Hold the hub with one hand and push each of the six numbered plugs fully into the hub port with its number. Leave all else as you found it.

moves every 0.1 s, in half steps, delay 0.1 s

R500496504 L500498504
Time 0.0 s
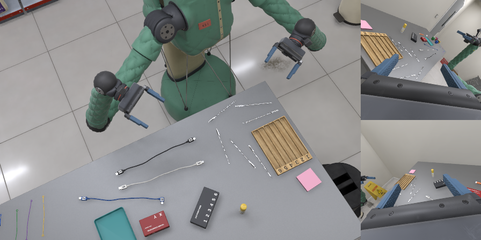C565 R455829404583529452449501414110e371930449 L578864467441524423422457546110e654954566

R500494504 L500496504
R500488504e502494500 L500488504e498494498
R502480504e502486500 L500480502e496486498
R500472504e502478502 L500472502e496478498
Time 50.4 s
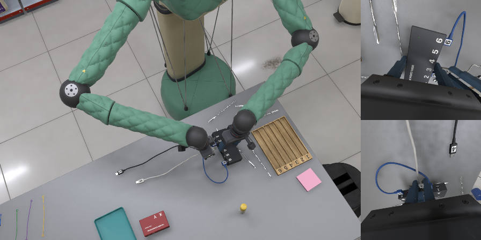C565 R503905394522597510459500591015e375828434 L524910399473595487413470462069e613866509

hold
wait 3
L498494502
hold
hold
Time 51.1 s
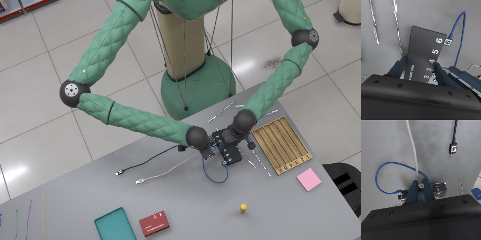C565 R503905394522597510459500591015e375828434 L524910399473595487413470462069e613866509

hold
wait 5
R508498502502494500500
R514498500504488500500
R518500500506486500500
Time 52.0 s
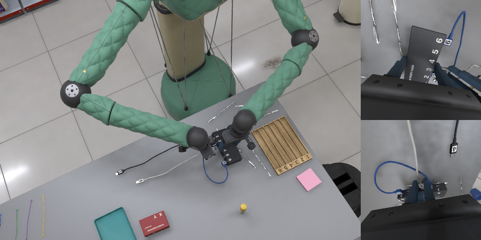C565 R504905394522597512456499590015e376829434 L524909399473595487413470462069e613866509

R516500502506486500500
R512500502
R508500504500496500500
R506500506
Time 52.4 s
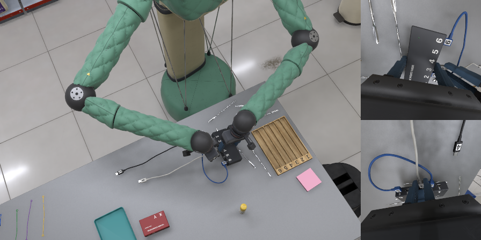C565 R507906393521596517450496586015e380831432 L523910399472595487413470462069e613866509

R506500506
R508502508500504498500
R510502510
R508500508498504498500
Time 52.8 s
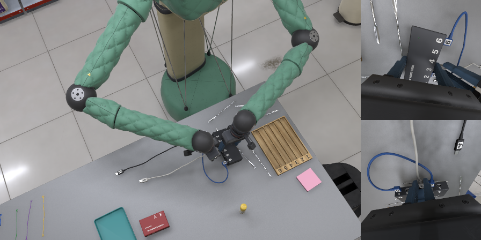C565 R508907394522596517450496587015e380831431 L524910399473596487413470461069e613866509

hold
hold
R510502510502504494500
R514504514502508490500
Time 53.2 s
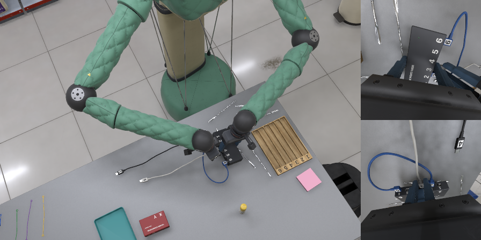C565 R509907394522596516451497587015e380832431 L524910399474596488412471461069e613866509

R514506516502510488500
R518506516504510488500
R520506514504506490500
R520506514504502492500
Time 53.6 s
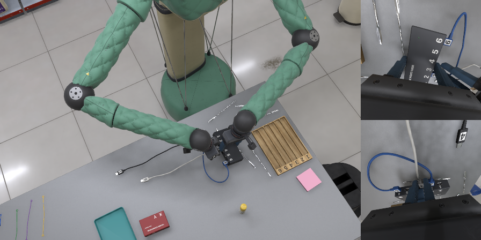C565 R510908395529595515457499590015e378832433 L525910399475596488412472462069e614866509

hold
R512502510
R498494504500498500500
R484488498496498508500
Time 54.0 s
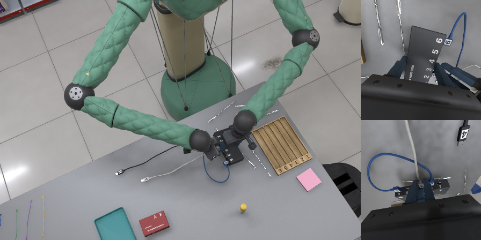C565 R510908395530594515457499590015e378832433 L525910399475596488412472461069e614865509

R486488498
hold
hold
hold
R500498502500500502510
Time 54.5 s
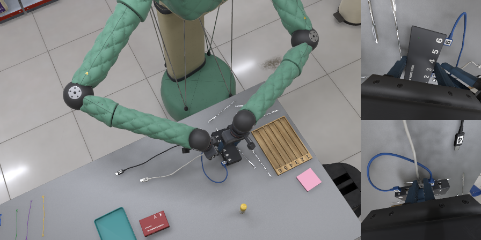C565 R508907395527595514457499590015e378831433 L523909399472595487413469461069e613866509

R498496502500500502505
hold
R498496504
R496498500
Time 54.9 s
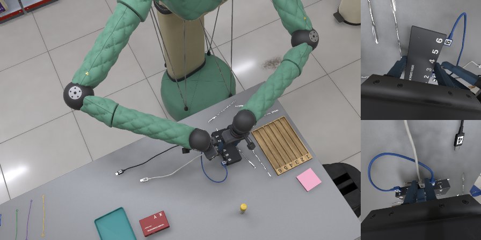C565 R508907395526595514457498590020e378831433 L523909399472595487413469462069e613866509

R490500496
R486502496500502498500
R488504500498506498500
R492502504
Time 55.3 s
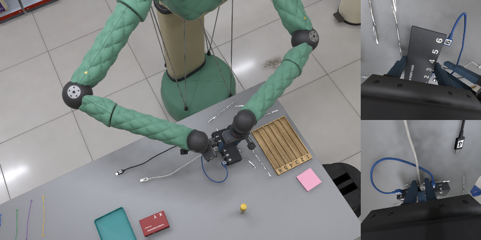C565 R506908393527595514458499591020e377831434 L524910399473595487413470462069e613866509

R496500504498502500500
hold
hold
hold
hold
